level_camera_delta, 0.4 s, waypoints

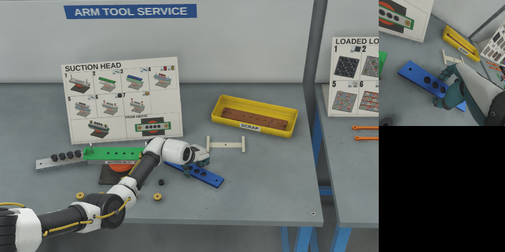R -52 1360 1163, 0 100 1, 55 0 84, 55, tips 15 12 124, 23 82 125, 7 82 125, -10 40 66, -22 39 60. Base. Camera 1379, -3 70 71, 100 5 0

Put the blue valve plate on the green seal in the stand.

R500505500501500500488t500505500i500492500m500492500r500500500l500500500 B500500500
